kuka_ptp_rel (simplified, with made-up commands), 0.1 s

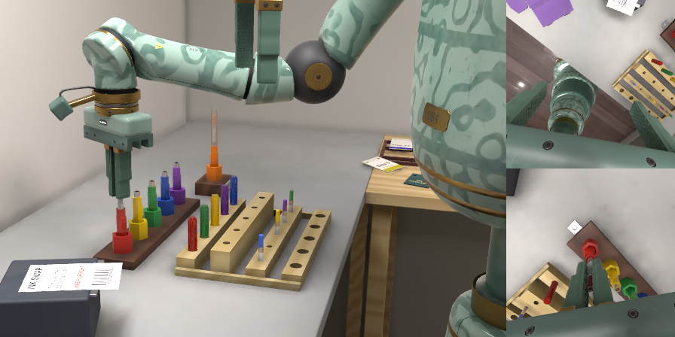R joints 31 4 7 73 135 126 93, 493 -310 916, 1 0 -100, 56 -83 1, 7. L joints 85 6 -84 102 124 -119 136, 344 -41 1139, 0 0 -100, 0 -100 0, 110. Torso joints 474. Base. Camera 506 709 1238, -20 -94 -28, -98 21 2

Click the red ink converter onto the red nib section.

R: PTP_REL {A1 -0.10, A2 0.36, A3 -0.62, A4 1.31, A5 -0.58, A6 1.94, A7 -0.72}
R: GRIP(0.0)
L: PTP_REL {A1 0.06, A2 0.13, A3 -0.02, A4 0.36, A5 0.00, A6 0.05, A7 0.21}
